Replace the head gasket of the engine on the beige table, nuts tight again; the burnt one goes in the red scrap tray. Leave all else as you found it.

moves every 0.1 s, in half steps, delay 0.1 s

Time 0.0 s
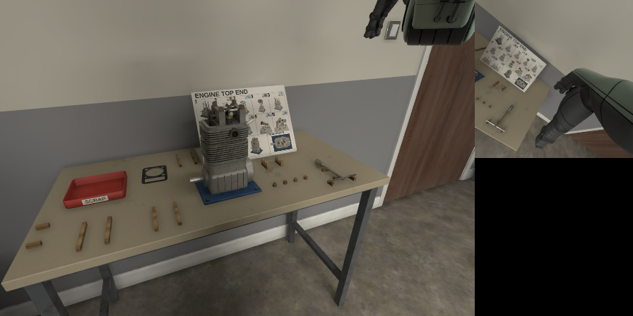C527 R612498445500600500459500591115t519487648i527625649m505626650r484626645e587492365

hold
R500496500
R500484500e500484500
R500470500e500470500
R499458498e500460500
R497450499e501454502
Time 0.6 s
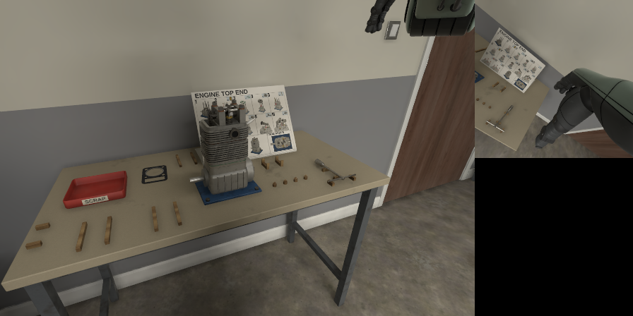C527 R612493445500600500459500591115t519487648i527625649m505626650r484626645e587488365

R498448501e501452502
R500454500e501456502
R500462500e500462500
R500466500e499464498
R500460500e500460500
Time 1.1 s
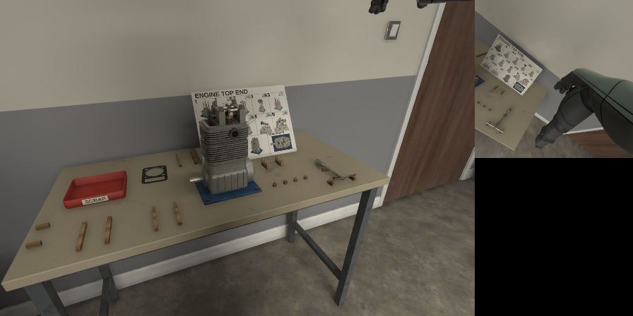C527 R612481445500600500459500591115t519487648i527625649m505626650r484626645e587476365

R499460498e500460500
R499460498e500460500
R500460500e500460500
R500466500e499464498
R500482500e497478497
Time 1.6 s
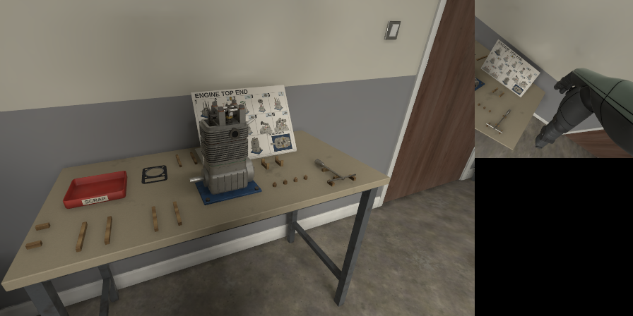C527 R612469445500600500459500591115t519487648i527625649m505626650r484626645e587465365

hold
hold
hold
hold
hold
hold
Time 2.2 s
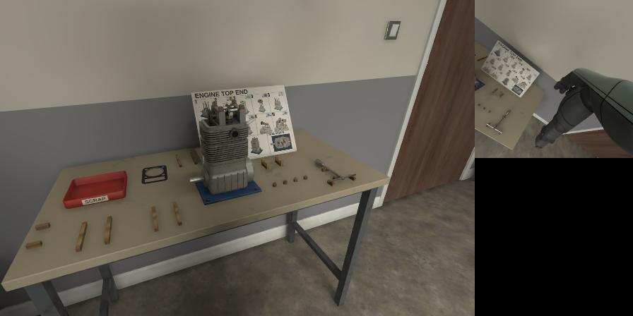C527 R612468445500600500459500591115t519487648i527625649m505626650r484626645e587462365

Ri501500500r500492501
Ri502500500m501500500r500462497
Ri503500500m502500500r502428468
Rm503500500r502436444
Rr504466441
hold
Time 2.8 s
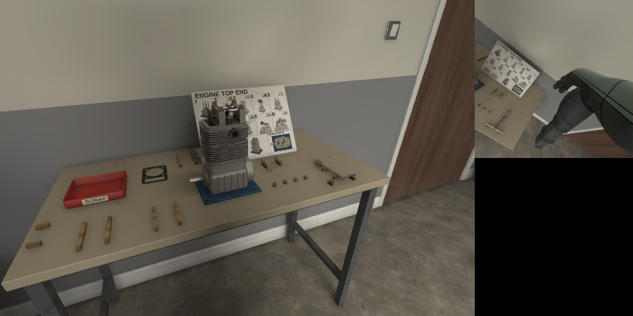C527 R612468445500600500459500591115t519487647i530625649m508626650r486550602e587462365

Rr500500489
Rr500500496
R489502505t500503501i500494501m500497500r500500498
R470510511500498500500t500506501i500491501m500493500
R447518519498496501500t500509501i500489500m500490500
